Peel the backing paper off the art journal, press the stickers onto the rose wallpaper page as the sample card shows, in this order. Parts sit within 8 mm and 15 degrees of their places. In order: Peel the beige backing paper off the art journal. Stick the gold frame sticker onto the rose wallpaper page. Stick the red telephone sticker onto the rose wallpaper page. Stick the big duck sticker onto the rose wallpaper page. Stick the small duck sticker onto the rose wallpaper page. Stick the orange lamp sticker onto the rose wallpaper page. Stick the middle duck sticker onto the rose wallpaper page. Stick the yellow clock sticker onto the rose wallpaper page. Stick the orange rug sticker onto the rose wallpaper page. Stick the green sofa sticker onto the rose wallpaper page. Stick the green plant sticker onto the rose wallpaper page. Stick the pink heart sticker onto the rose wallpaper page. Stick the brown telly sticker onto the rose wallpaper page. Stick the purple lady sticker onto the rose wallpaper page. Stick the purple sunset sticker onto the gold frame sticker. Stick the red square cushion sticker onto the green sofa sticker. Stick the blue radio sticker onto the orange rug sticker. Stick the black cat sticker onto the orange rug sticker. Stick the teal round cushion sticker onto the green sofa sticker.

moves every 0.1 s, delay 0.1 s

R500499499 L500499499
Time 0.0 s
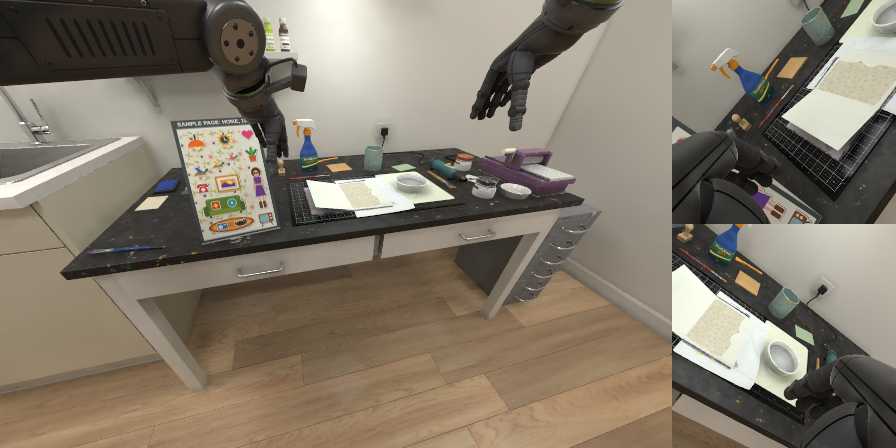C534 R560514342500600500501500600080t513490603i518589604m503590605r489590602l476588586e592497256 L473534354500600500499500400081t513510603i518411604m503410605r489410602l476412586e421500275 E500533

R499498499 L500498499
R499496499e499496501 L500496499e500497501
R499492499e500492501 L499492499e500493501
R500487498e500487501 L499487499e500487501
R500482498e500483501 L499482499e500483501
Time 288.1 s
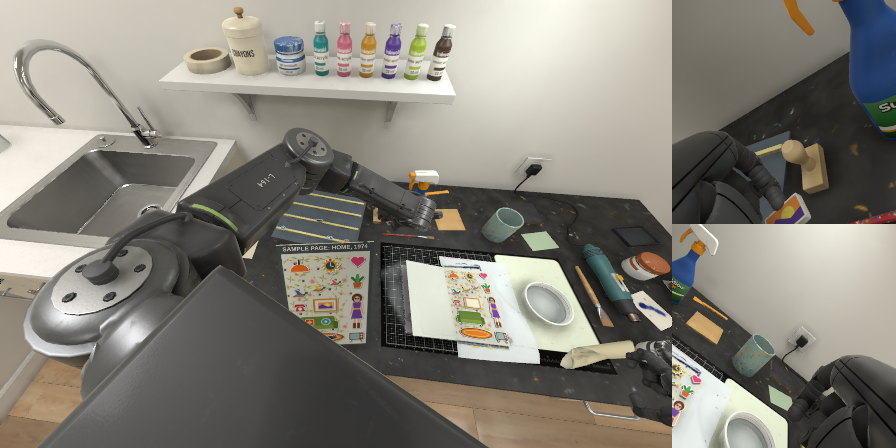C555 R623615250508596529524470592022t514515590i514563592m506537562r492534555l482533550e584582148 L544648355500600500530500405006t515474590i515449591m506462553r491464547l482465543e483568332 E531554

B482473425
B482474428
B483476433
B486479441
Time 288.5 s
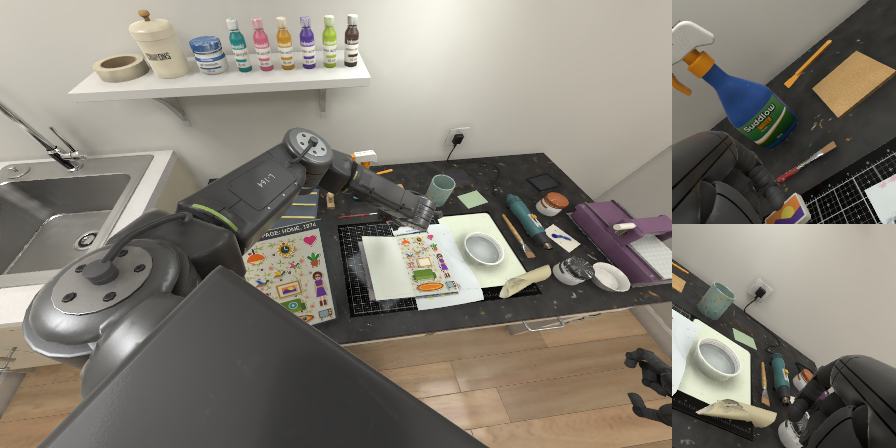C555 R622616250507595529524470592022t514515590i514563592m506537562r492534555l482533550e582582145 L543648355500600500530500405006t515474590i515449591m506462553r491464547l482465543e486568332 E531554

B489482451
B491486463
B494491477
B498497490
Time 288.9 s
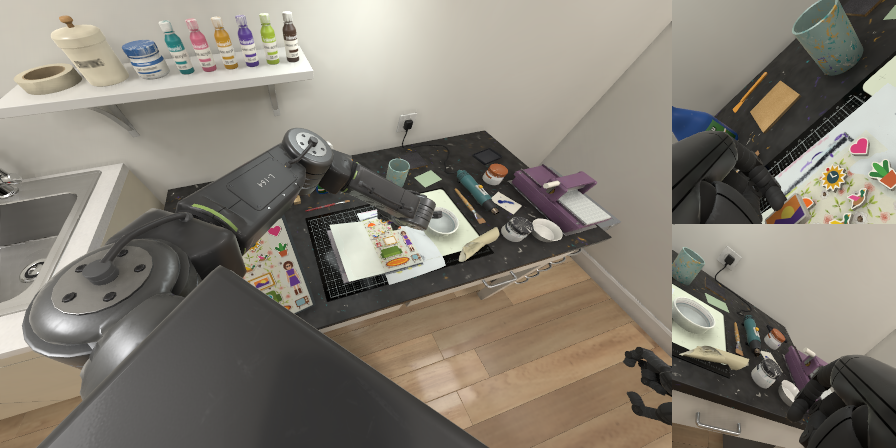C555 R622616251507595529524470592022t514515590i514563592m506537562r492534555l482533550e584582148 L543648356500600500530500405006t515474590i515449591m506462553r491464547l482465543e483568333 E531554

hold
hold
hold
hold
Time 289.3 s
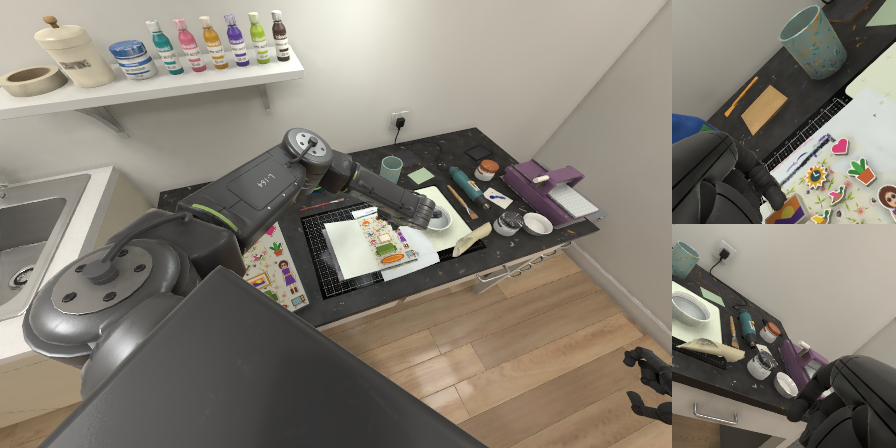C555 R623615251508596529524470592022t514515590i514563592m506537562r492534555l482533550e585582148 L544648355500600500530500405006t515474590i515449591m506462553r491464547l482465543e484568332 E531554

hold
hold
hold
hold
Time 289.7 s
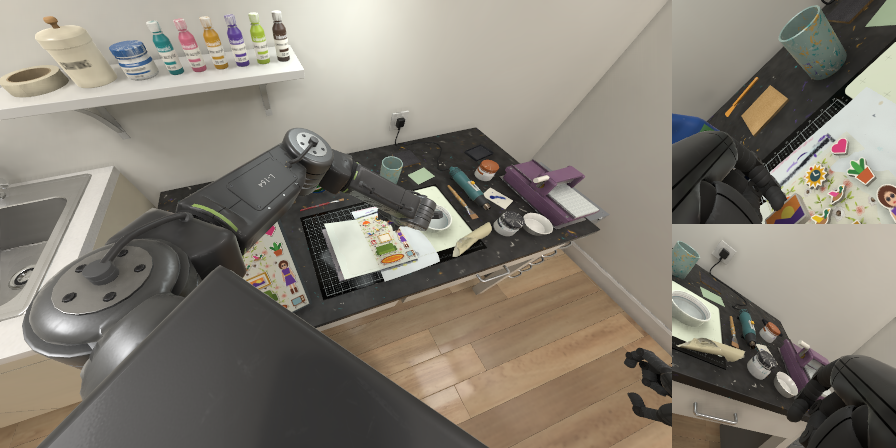C555 R623616251507595529524470592022t514515590i514563592m506537562r492534555l482533550e584582149 L544648355500600500530500405006t515474590i515449591m506462553r491464547l482465543e483568333 E531554

L499504500
L499509499e507503497
L498519499e510504495
L497528500e511510493
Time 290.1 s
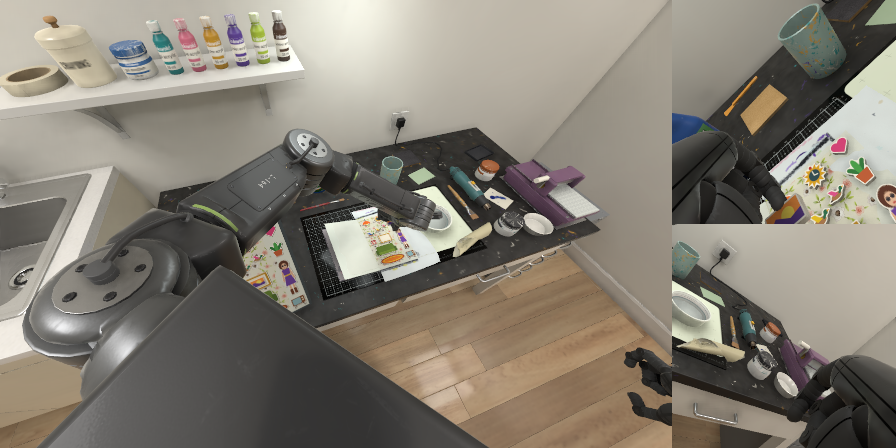C555 R623615251508595529524470592022t514515590i514563592m506537562r492534555l482533550e584582148 L544649355500600500530500405006t515474590i515449591m506462553r491464547l482465543e484569332 E531554

L497534500e511517491
L497535500
L497533500500499500500
L497530500
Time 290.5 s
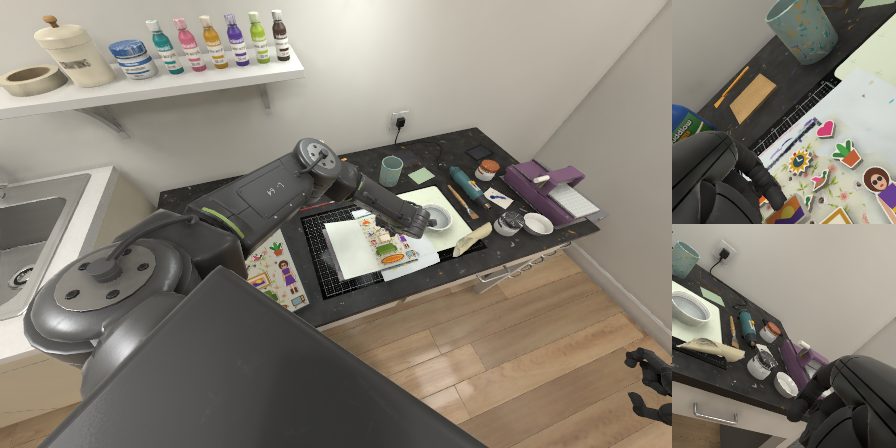C555 R623615251507595529524470592022t514515590i514563592m506537562r492534555l482533550e584582149 L543659355500600500530500405006t515474590i515449591m506462553r491464547l482465543e487572330 E531554

L498525499
L498520499
L498515499
L499510500t500495498i501504498
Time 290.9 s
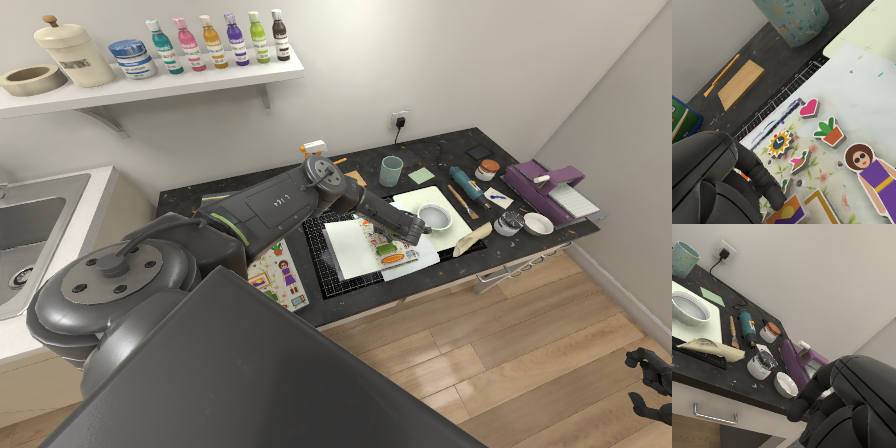C555 R623615251507595529524470592022t514515590i514563592m506537562r492534555l482533550e584582149 L543667355499600500531500405006t515474590i515449591m506462553r491464547l482465543e489579326 E531554

L499506500t500498499i500502499
L499503500t500501500i500499500
Lt500502500i500499500
Lt500502500i500498500
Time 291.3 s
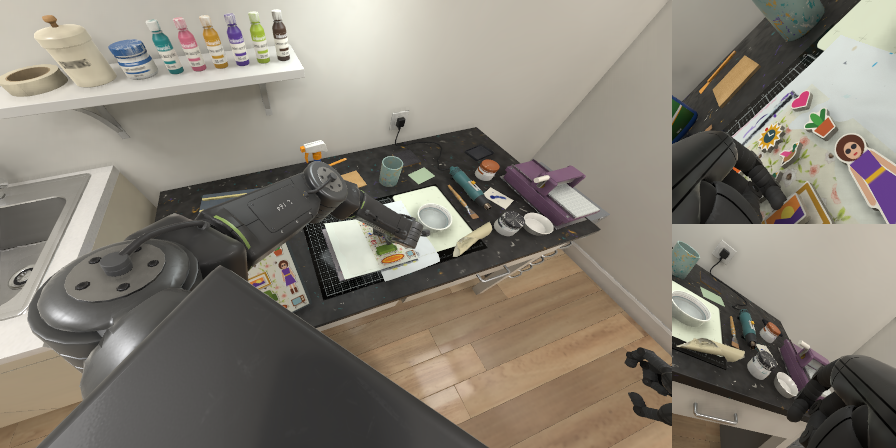C555 R623615251507595529524470592022t514515590i514563592m506537562r492534555l482533550e584582149 L543670355500600500531500405007t514475590i515448591m506462553r491464547l482465543e490581325 E531554

Lt500503500i500498500
Lt500504500i500496500
Lt500502500i499496500
hold
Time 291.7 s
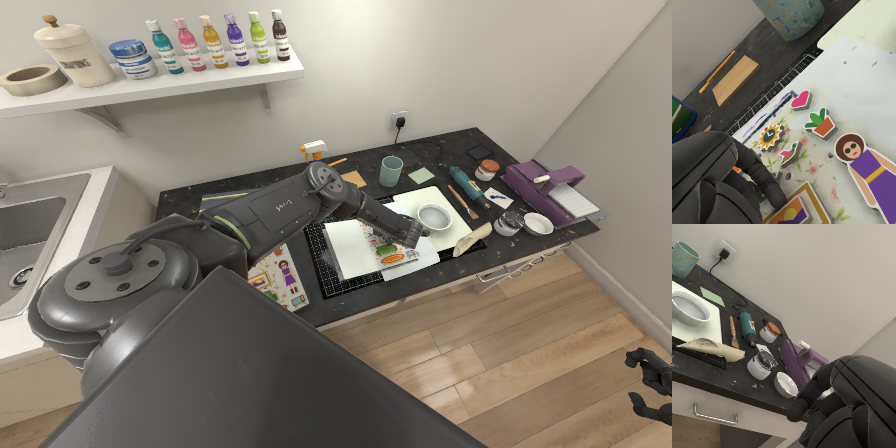C555 R623615251507595529524470592022t514515590i514563592m506537562r492534555l482533550e584582149 L543670355500600500531500405012t514479590i515445591m506462553r491464547l482465543e490581325 E531554

Lt500499500
hold
L499496500
L499492500t500498501i500501501m499501510r500502508l501502507
L499491500t500495500i500504500
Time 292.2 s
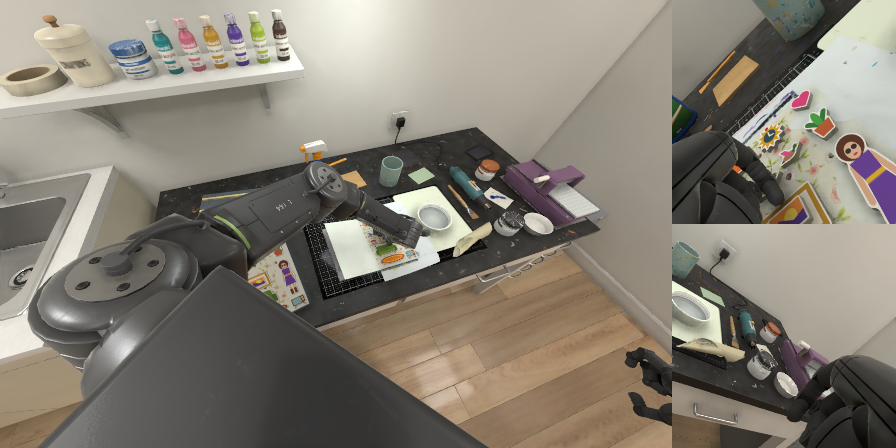C555 R623615251507595529524470592022t514515590i514563592m506537562r492534555l482533550e584582149 L543670355500600500531500405012t514478590i514443591m505463555r491465549l482466544e490580325 E531554

L498492499
Li500505500m500500502
Lt500498500i500505500
Li500505500
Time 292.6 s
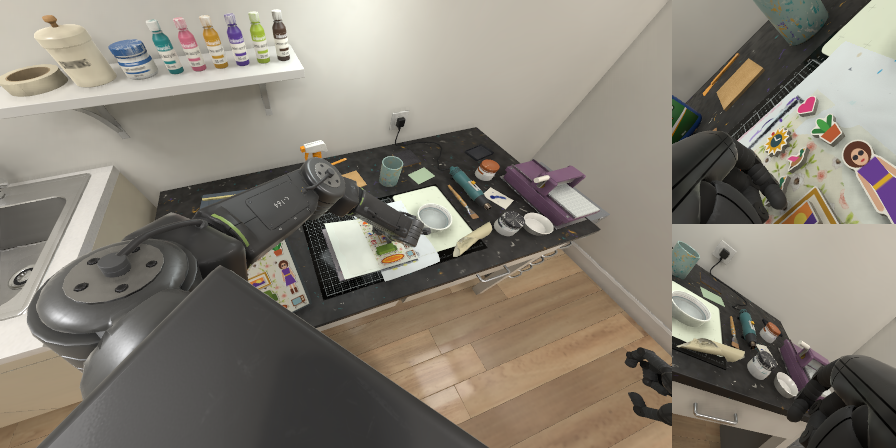C555 R623615251507595529524470592022t514515590i514563592m506537562r492534555l482533550e584582149 L543668355500600500531500405005t514473590i515448592m505464562r491466555l482467550e489579326 E531554

L499501500t500498500i501505500
L499503500t500498500i501505500
L499506499t500497500i501505500
L499507499t500497500i500505499
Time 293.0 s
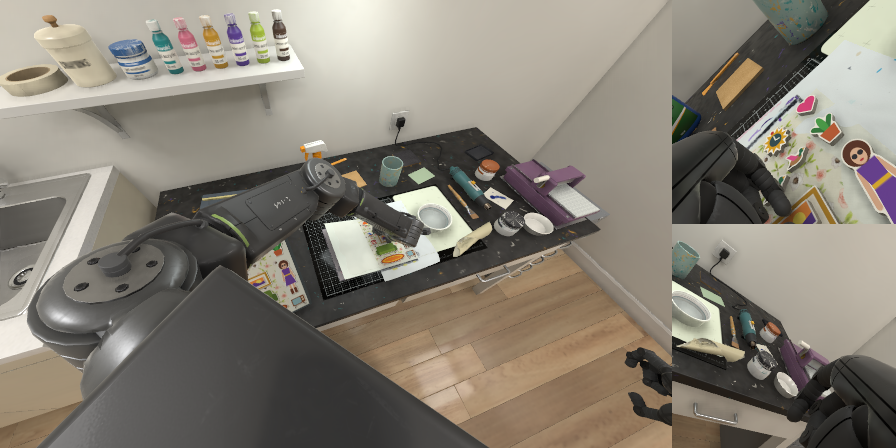C555 R623615251507595529524470592022t514515590i514563592m506537562r492534555l482533550e584582149 L543668355500600500531500405000t514471590i516453592m505464562r491466555l482467550e489579326 E531554

L499506500t500496500
L499505499t500496500i500502500
hold
Lt500497501
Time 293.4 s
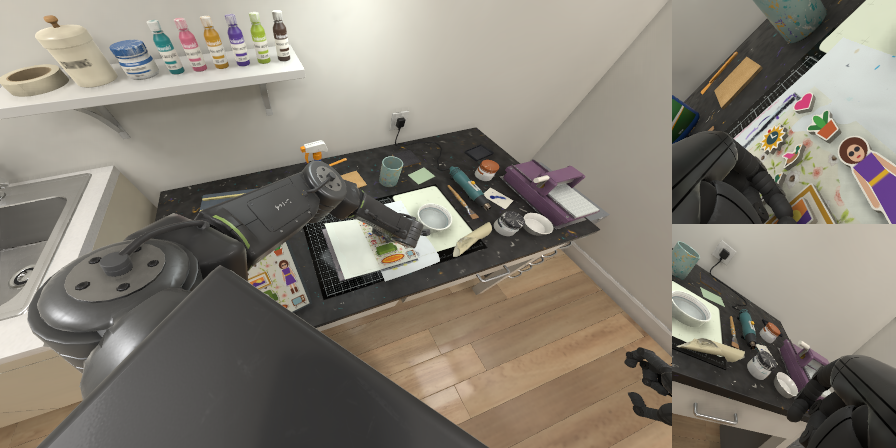C555 R623615251508595529524470592022t514515590i514563592m506537562r492534555l482533550e585582149 L543669356500600500531500405000t514468590i516457591m505464562r491466555l482467550e490581326 E531554

Lt500497501
Lt500497501
Lt501500500i500500501
L498504500t501498498i501503499m500500499r500500499l500500499
L498500500t501495497i501505497m500500497r500500497l500500498
L499495500t501494497i501506497
L499484499m500500497l501500498
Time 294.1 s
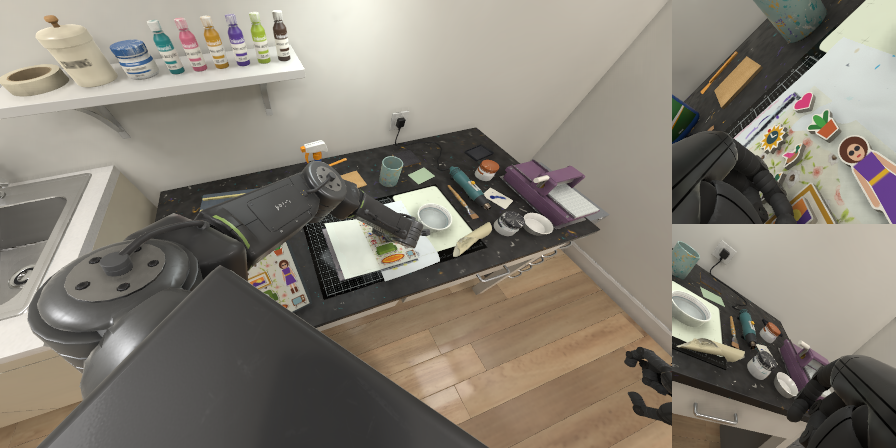C555 R623615251508595529524470592022t514515590i514563592m506537562r492534555l482533550e585582149 L543669356500600500531500405000t515466589i516457590m505464560r491466553l482467548e489580326 E531554

L498472499i501505498r500500498
L495461498500501499500t501499499i500500499m500500499r500500499e488473516
L491458498500502500500t500507501i499492501m500500503r500500502l500500501e486463518
L484464495500504500500t500513501i498486501m500500504r500501502l500500502e485465517
